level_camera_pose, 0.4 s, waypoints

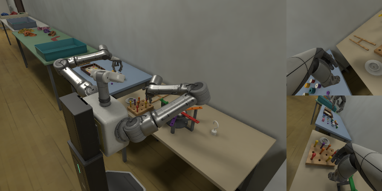R 39 795 1237, 0 100 -2, -23 2 97, 34, tips 14 25 135, 26 76 135, 7 76 135, -11 43 71. L -235 705 1581, 0 100 0, -79 0 -61, 28, tips 15 -28 134, 26 -73 136, 7 -73 135, -11 -43 71. Base. Camera 952, 0 52 85, 100 1 0
R510699559500600498477502597034t500500500i500500500m500500500r500500500 L441676645500600500421500439028t500500500i500500500m500500500r500500500 B500500500

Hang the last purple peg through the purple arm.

R483702586500600500507500600034i500501500 L441676645500600500421500439029m500501500
